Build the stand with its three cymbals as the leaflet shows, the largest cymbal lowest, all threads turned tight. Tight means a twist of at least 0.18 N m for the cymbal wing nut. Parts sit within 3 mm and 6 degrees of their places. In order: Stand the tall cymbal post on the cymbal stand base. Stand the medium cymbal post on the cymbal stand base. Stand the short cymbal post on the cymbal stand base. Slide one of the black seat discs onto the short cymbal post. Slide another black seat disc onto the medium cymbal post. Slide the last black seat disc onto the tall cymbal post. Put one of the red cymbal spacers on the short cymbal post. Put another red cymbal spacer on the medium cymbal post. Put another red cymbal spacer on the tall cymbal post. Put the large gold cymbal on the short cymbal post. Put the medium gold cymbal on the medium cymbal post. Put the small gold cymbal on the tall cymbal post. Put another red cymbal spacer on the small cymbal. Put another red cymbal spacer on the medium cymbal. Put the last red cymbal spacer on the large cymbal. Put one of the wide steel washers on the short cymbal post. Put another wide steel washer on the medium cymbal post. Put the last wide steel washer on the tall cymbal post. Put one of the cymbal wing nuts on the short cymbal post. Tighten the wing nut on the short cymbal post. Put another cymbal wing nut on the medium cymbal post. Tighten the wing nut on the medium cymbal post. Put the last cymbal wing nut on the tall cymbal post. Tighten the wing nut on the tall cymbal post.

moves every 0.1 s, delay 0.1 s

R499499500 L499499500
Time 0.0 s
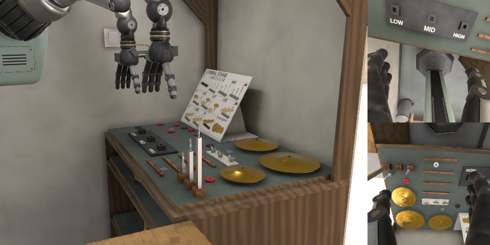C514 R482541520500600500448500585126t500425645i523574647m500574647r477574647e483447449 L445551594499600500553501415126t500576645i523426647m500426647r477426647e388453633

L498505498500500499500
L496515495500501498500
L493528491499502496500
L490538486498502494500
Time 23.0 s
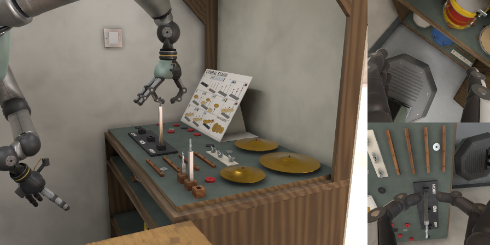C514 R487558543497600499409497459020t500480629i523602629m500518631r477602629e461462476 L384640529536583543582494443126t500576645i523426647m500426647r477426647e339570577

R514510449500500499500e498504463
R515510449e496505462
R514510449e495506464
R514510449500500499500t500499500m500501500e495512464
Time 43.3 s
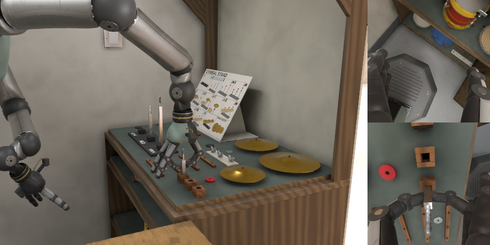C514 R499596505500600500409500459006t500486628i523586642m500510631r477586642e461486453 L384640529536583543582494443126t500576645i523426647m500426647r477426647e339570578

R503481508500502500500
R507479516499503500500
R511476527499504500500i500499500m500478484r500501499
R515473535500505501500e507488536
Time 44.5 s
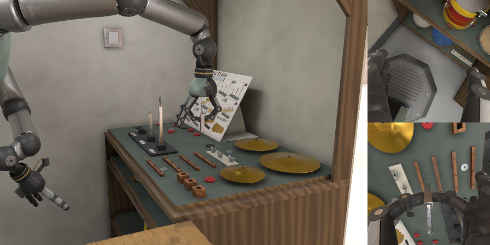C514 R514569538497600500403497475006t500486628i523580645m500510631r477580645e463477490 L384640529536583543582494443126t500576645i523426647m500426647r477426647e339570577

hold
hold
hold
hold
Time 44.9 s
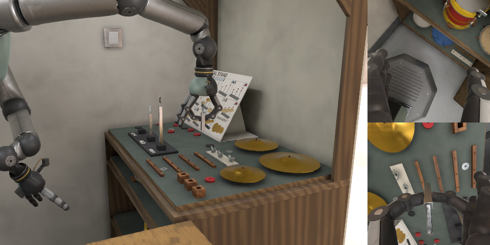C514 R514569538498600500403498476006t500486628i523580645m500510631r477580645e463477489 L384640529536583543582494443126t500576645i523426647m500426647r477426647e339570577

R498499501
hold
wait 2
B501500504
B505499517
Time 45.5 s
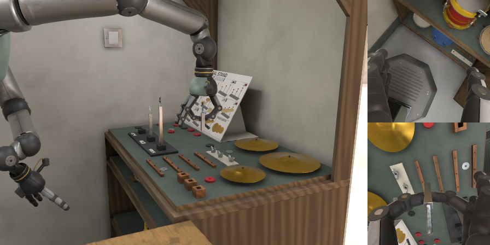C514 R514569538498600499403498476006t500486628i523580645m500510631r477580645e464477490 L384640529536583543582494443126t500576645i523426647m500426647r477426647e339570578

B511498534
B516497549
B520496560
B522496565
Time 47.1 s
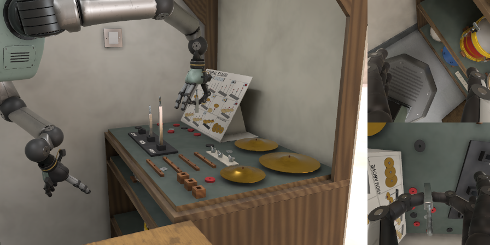C514 R510569607498600498417497445006t500486628i523580645m500510631r477580645e478476544 L391640554520583552596494474126t500576645i523426647m500426647r477426647e332570585

R462481519500503500500e492485510
R458482521500503500500e490484513
R456485524500503500500e487486518
R456491524500503501500e486489519
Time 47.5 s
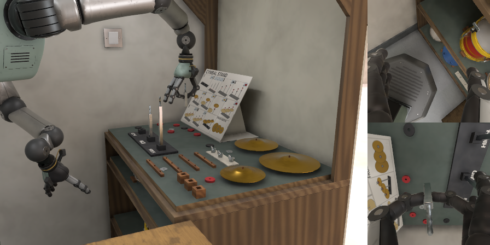C514 R494562615498600499414497448006t500486628i523580645m500510631r477580645e475470548 L390640554520583552596494474126t500576645i523426647m500426647r477426647e332570585

R456499523500503501500t500512493i500499500m500478483r500499500
R456506523500503501500
R458516521499503501500
R461523520500503500500
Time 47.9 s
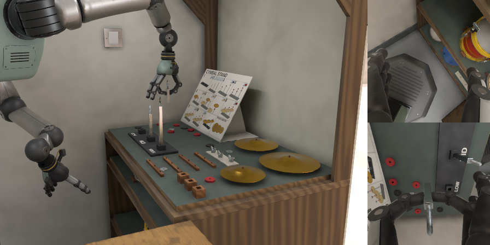C514 R475563625496600498412496452006t500486628i523578645m500510631r477578645e469471557 L391640554520583552596494474126t500576645i523426647m500426647r477426647e332570585

R463528519500503500500
R464530519500503500500
R465532518500503501500
R468532516500503501500
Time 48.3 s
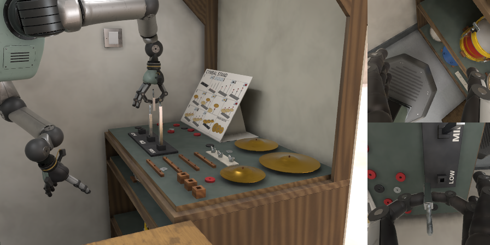C514 R459576634496600497410495457006t500486628i523578645m500510631r477578645e462480567 L391640554520583552596494474126t500576645i523426647m500426647r477426647e332570585

R472528514
R477522511501502500500
R487512506
hold
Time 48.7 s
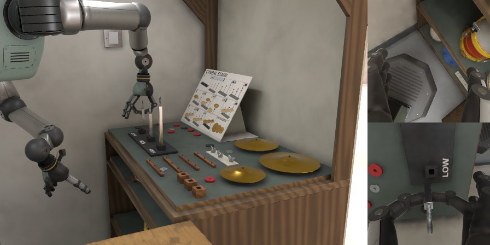C514 R449588639495600497409494460006t500486628i523578645m500510631r477579645e456487572 L391640554520583552596494474126t500576645i523426647m500426647r477426647e332570585

R499499499
hold
hold
hold
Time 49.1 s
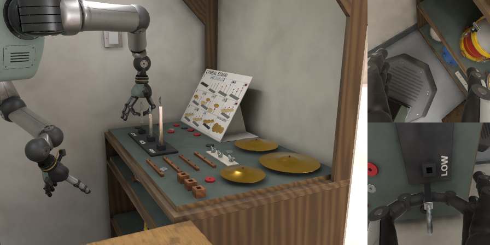C514 R448588639495600498409494460006t500486628i523578645m500510631r477579645e456487572 L391640554520583552596494474126t500576645i523426647m500426647r477426647e332570585

R499499499
R500499498
hold
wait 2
R500501492500500499500
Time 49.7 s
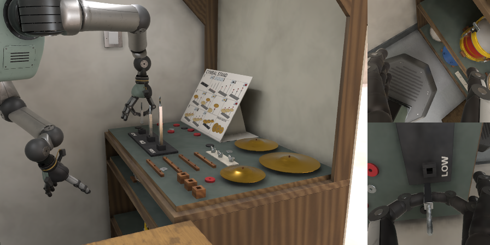C514 R449588639495600498409494460006t500486628i523578645m500510631r477579645e457487572 L391640554520583552596494474126t500576645i523426647m500426647r477426647e332570585

R501504484
R501507482499501499500
R500507486499501499500
R499505493
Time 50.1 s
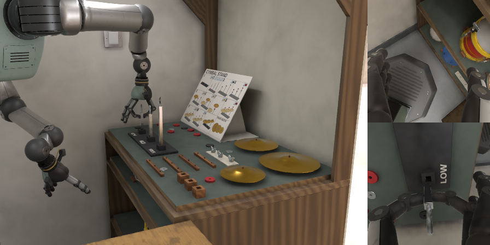C514 R449590633496600497408495461006t500486628i523578645m500510631r477579645e461488568 L391640554520583552596494474126t500576645i523426647m500426647r477426647e332570585

R499503499
hold
Rt500511494i500499500m500477482r500499500
hold
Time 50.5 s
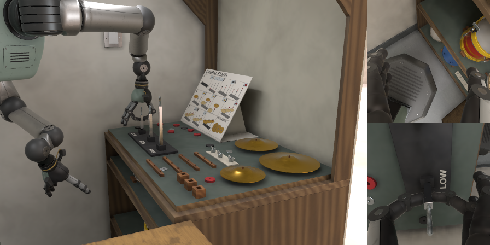C514 R449592633496600497408495461006t500486628i523578645m500510631r477578645e461489568 L391640554520583552596494474126t500576645i523426647m500426647r477426647e332570585

hold
R498501501
R498503502
R498503501
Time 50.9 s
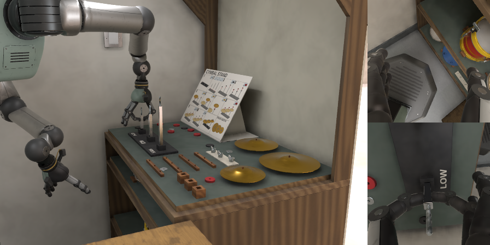C514 R449593633496600497408495461006t500486628i523577645m500510631r477577645e460490569 L391640554520583552596494474126t500576645i523426647m500426647r477426647e332570585

R498501501
hold
R498500500
R499501499
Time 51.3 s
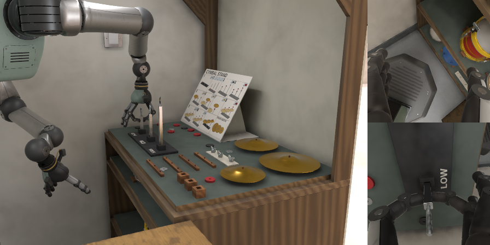C514 R449594634496600497408495461006t500486628i523577645m500510631r477577645e460490569 L391640554520583552596494474126t500576645i523426647m500426647r477426647e332570585

R499503499
R499505500
R499504500
R499502500
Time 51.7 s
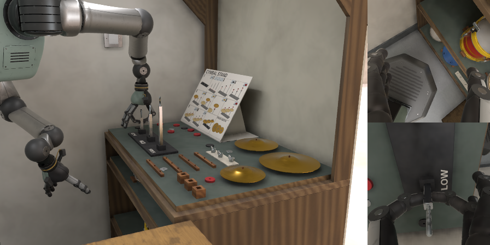C514 R449596633496600497408495461006t500486628i523577645m500510631r477577645e459491569 L391640554520583552596494474126t500576645i523426647m500426647r477426647e332570585

hold
hold
hold
R499502499
R499505499
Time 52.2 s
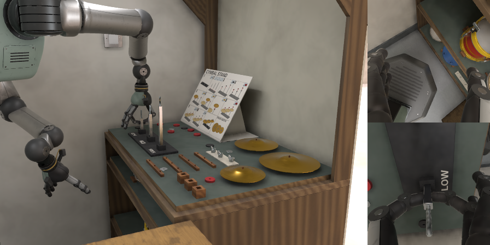C514 R449596633496600497408495461006t500486628i523577645m500510631r477577645e459492569 L391640554520583552596494474126t500576645i523426647m500426647r477426647e332570585

R499506499
R499506499t500509495m500482487
Rt500503498m500493496
Rt500499500m500500501
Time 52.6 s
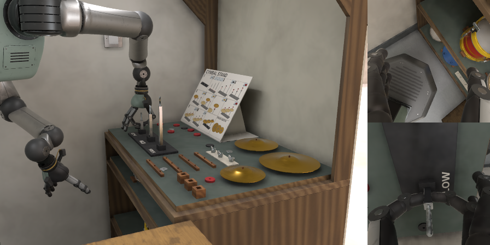C514 R449598633496600497408495461006t500486628i523577645m500510630r477577645e459493569 L390640554520583552596494474126t500576645i523426647m500426647r477426647e332570585

Rm500501500
Rt500499500
Rt500499500m500500499
Rt500497500i500502499m500503500r500502499
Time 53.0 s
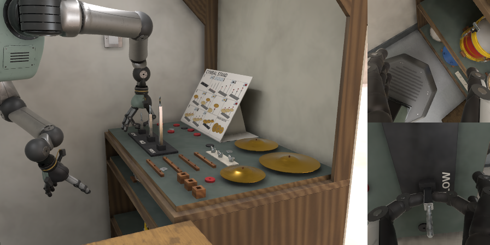C514 R449599633496600497408495461010t500484628i523577645m500512631r477577645e459493569 L391640554520583552596494474126t500576645i523426647m500426647r477426647e332570585

Rt500494501i500509495m500507500r500509495
Ri500514493m500507500r500513493
Rt500498501i500518490m500504500r500518490
Ri500512492m500501500
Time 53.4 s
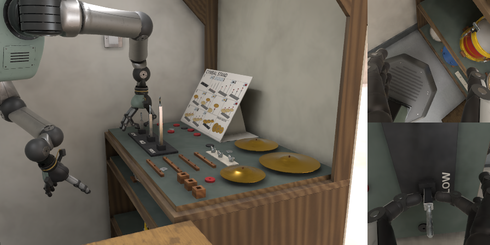C514 R449599633496600497408495461021t500480629i523592638m500518631r477591638e459493569 L391640554520583552596494474126t500576645i523426647m500426647r477426647e332570585

Rt500501500i500510492m500499500r500510493
Rr500506495
Ri500505496
hold
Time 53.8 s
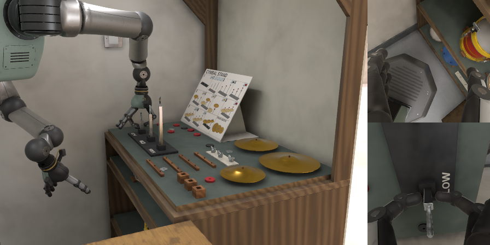C514 R449599633496600497408495461019t500480629i523601630m500518631r477601630e459493569 L391640554520583552596494474126t500576645i523426647m500426647r477426647e332570585

R499497500
R499485500
R499470500e503479499
R499460500
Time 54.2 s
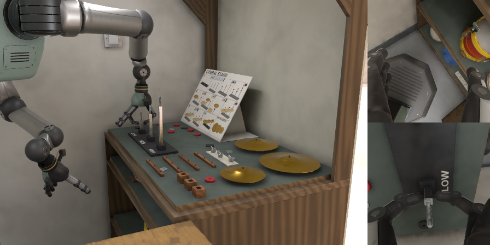C514 R449593633496600497408495461019t500480629i523602629m500517631r477602630e460489569 L391640554520583552596494474126t500576645i523426647m500426647r477426647e332570585

R498459501t500499500m500502500
R497466508501503500500
R496477516503505501500
R495488521504507501500t500497500m500503500
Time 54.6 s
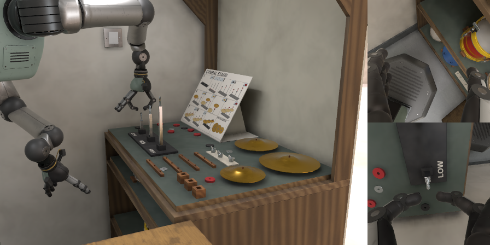C514 R448579637496600500407496464021t500480629i523602629m500519631r477602630e460481568 L391640554520583552596494474126t500576645i523426647m500426647r477426647e332570585

R494498523504508501500t500498500m500501500
R494505522504508501500t500495500m500504500
R494508521504508501500t500499500m500501500
R495513521505509500500t500496500m500504500
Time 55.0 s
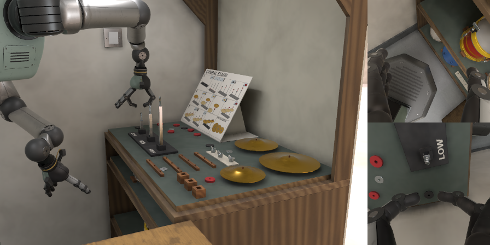C514 R446580647494600506403496475028t500476629i523602629m500522631r477602630e456484572 L391640554520583552596494474126t500576645i523426647m500426647r477426647e332570585

R494518522506509500500t500499500m500501500
R494526525507512500500t500496500m500504500
R493532526508514500500t500499500m500501500
R494532523508512499500t500496500m500504500
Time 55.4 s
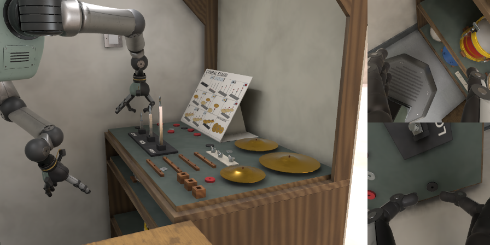C514 R444591658495599516400496492033t500474629i523602629m500525631r477602630e450494576 L391640554520583552596494474126t500576645i523426647m500426647r477426647e332570585

R496526518507510499500t500494501m500505500
R498513509504506499500t500495500
hold
R499499499501500500500t500498500
